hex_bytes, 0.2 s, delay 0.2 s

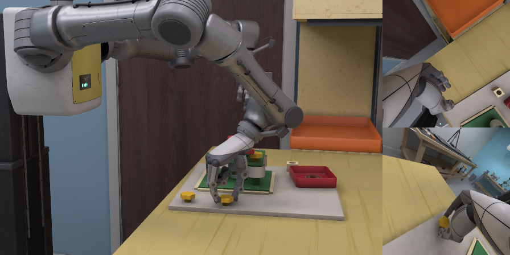R 80 378 1188, -2 100 -1, -94 -2 -34, 16, tips 15 27 134, 17 71 136, 7 47 80, -11 43 71. L 182 223 1679, -13 71 -70, -13 -71 -69, 30, tips 15 -27 135, 26 -74 136, 7 -74 135, -11 -43 71. Base. Camera 411, 0 18 98, 100 0 0

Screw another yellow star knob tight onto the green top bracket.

80080B7D5800800800FEB8008287F28067E07FA8018017EF8008017ED800800800800800800B52800800800800800800800800800800800800800800800
